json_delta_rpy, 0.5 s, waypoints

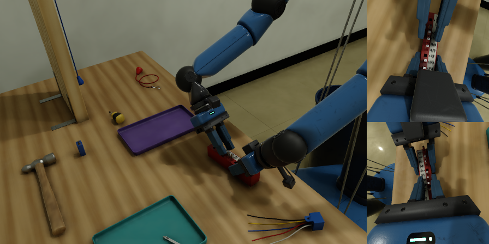R 552 -93 66, -6 65 -75, 100 9 0, 20. L 541 -42 27, 6 -67 -74, -100 -9 0, 39. Camera 1012 477 708, -40 -70 -59, -83 55 -8

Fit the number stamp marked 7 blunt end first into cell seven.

{"right": {"position": {"x": 0.7, "y": -3.1, "z": 25.4}, "rotation": {"roll": 0.0, "pitch": 0.0, "yaw": -0.1}}, "left": {"position": {"x": 0.1, "y": 0.0, "z": -0.1}, "grip": 0.73}}
